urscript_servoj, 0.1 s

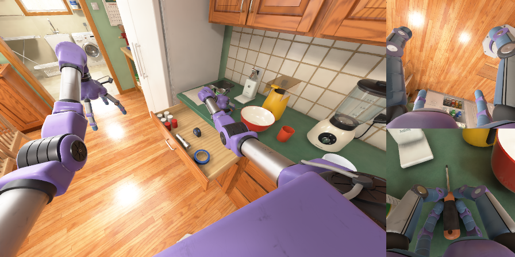R joints 56 11 33 -15 -104 -100, 735 -614 204, -7 -81 -59, -60 50 -62, 27, tips 0 -22 178, 20 0 178, 3 25 180, -30 -4 179. L joints 74 -6 40 59 -154 149, 779 202 374, -1 7 -100, -17 -98 -7, 195, tips 0 110 179, 110 0 179, 0 -110 179, -110 0 179. Camera 95 -32 791, 66 -28 -70, -39 -92 0
servoj([0.9753, 0.1954, 0.5800, -0.2612, -1.8149, -1.7432]) # right
rq_move(219) # right
set_thumb([0.000, -0.022, 0.178]) # right
set_index([0.020, 0.000, 0.178]) # right
set_middle([0.003, 0.025, 0.180]) # right
set_ring([-0.030, -0.004, 0.179]) # right
servoj([1.2989, -0.1074, 0.6933, 1.0248, -2.6841, 2.5932]) # left
rq_move(0) # left
set_thumb([0.000, 0.110, 0.179]) # left
set_index([0.110, 0.000, 0.179]) # left
set_middle([0.000, -0.110, 0.179]) # left
set_ring([-0.110, 0.000, 0.179]) # left

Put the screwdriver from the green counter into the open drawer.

servoj([0.9751, 0.1953, 0.5786, -0.2624, -1.8131, -1.7433]) # right
rq_move(241) # right
set_thumb([0.000, -0.018, 0.174]) # right
set_index([0.013, 0.000, 0.172]) # right
set_middle([0.000, 0.013, 0.172]) # right
set_ring([-0.013, 0.000, 0.172]) # right
servoj([1.2986, -0.1072, 0.6940, 1.0257, -2.6852, 2.5941]) # left
